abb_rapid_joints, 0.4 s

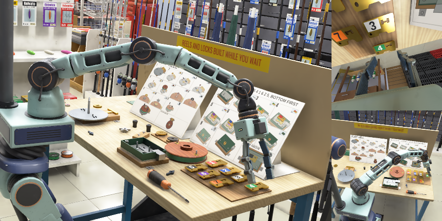R joints 38 65 -13 45 -9 51 -131, 537 -591 920, 3 -45 -89, 100 7 0, 73. Torso joints 357. Base. Camera -475 -1557 1480, 53 81 -27, 85 -52 9
MoveAbsJ [38.3,65.2,-12.6,44.7,-9.1,51.3,-130.9], vmax, fine, tool0;
g_MoveTo 73.4;
Set_torso [356.6];
Set_base [0.0,0.0,0.0];

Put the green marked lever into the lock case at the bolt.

MoveAbsJ [37.3,64.4,-12.9,48.2,-9.4,48.8,-129.8], vmax, fine, tool0;
g_MoveTo 80.3;
Set_base [-0.1,0.1,0.0];
